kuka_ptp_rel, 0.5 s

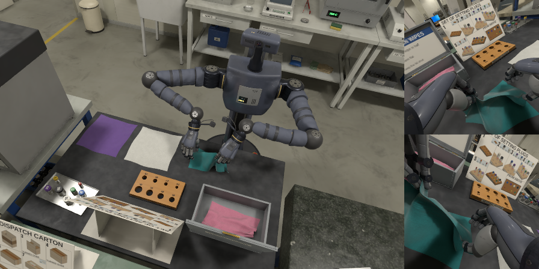R joints 96 72 -114 142 -144 69 -76, 429 -233 845, 9 19 -98, 96 -29 3, 45, tips 15 17 124, 21 77 125, 4 77 125, -13 78 122, -28 79 110. L joints 88 19 -88 112 52 -69 87, 473 -102 915, -6 -29 -96, -95 31 -4, 0, tips 12 -45 123, 22 -52 126, 4 -57 123, -12 -48 122, -28 -50 109. Torso joints 595. Base. Camera 1234 -109 2005, -63 -7 -77, -19 98 6

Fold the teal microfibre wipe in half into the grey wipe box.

R: PTP_REL {A1 -3.25, A2 -3.47, A3 -2.30, A4 -0.11, A5 -5.73, A6 3.02, A7 7.61}
L: PTP_REL {A1 -0.05, A2 0.00, A3 -0.04, A4 0.01, A5 -0.08, A6 0.03, A7 0.03}
